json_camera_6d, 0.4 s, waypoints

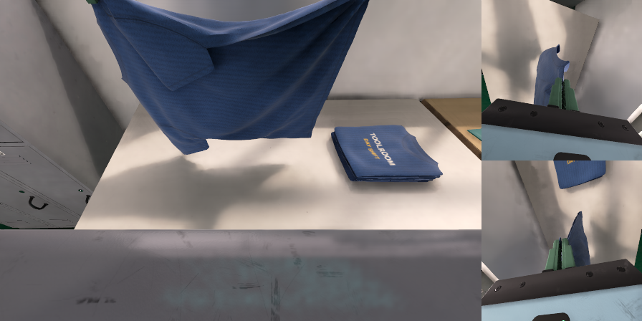R 296 -359 390, 0 37 93, 0 93 -37, 4. L -319 -353 396, 1 38 93, -1 -93 38, 4. Base. Head 0 52. Camera 1432, 0 -62 -79
{"right": {"position": [0.296, -0.359, 0.390], "rotation": [1.000, 0.006, 0.002, -0.005, 0.928, -0.372], "gripper": 0.004}, "left": {"position": [-0.319, -0.353, 0.396], "rotation": [-1.000, 0.012, 0.010, -0.007, -0.926, 0.377], "gripper": 0.004}, "base": [0.000, 0.000, 0.000], "head": [0.000, 0.908]}

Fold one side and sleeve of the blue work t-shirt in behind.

{"right": {"position": [0.297, -0.349, 0.435], "rotation": [1.000, 0.006, 0.002, -0.005, 0.929, -0.369], "gripper": 0.002}, "left": {"position": [-0.324, -0.348, 0.436], "rotation": [-1.000, 0.010, 0.010, -0.006, -0.927, 0.374], "gripper": 0.000}, "base": [0.000, 0.000, 0.000], "head": [-0.001, 0.908]}
